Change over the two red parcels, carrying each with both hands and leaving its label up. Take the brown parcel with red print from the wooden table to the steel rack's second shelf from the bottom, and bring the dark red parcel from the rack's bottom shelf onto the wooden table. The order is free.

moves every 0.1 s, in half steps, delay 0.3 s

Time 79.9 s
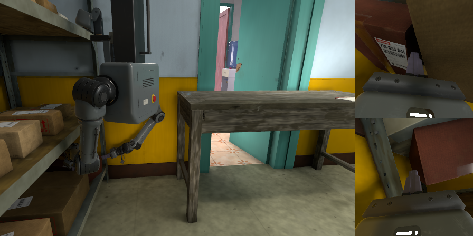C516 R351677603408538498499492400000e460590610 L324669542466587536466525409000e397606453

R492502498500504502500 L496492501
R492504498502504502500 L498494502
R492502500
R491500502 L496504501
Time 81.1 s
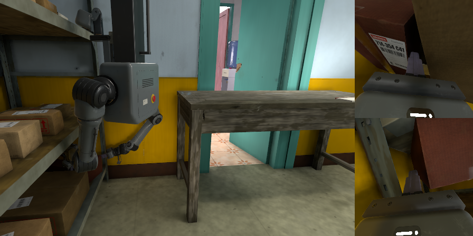C516 R345677604406535502495493400000e456593606 L320672544464586537466525409000e395605455

R497502495 L502510502
R498502491 L502506500
L502506500
hold
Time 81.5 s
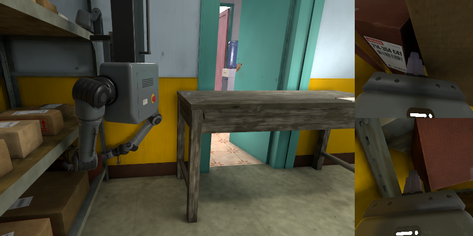C516 R344677605406534503495493400000e456593606 L320674544464586537466525409000e394604455

R502500502
hold
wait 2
R502500498
R505502497
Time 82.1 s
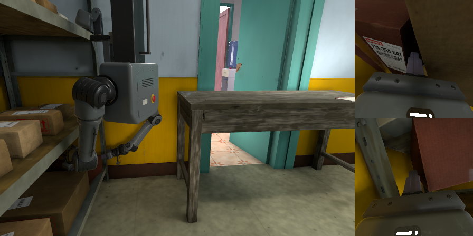C516 R344678604406534503495493400000e456594606 L320675544464586537466525409000e394604456

hold
R504500501
hold
hold
R500500500 L502504500
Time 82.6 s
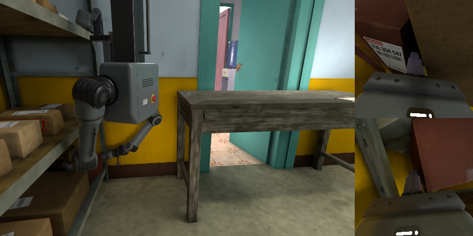C516 R344678603406534503495493400000e456594605 L320675544464586537466525409000e394604456

R499500496 L503504505
R496500491 L506506509
R494498489 L509506516
R496498491 L512506521
R493498486 L513506525
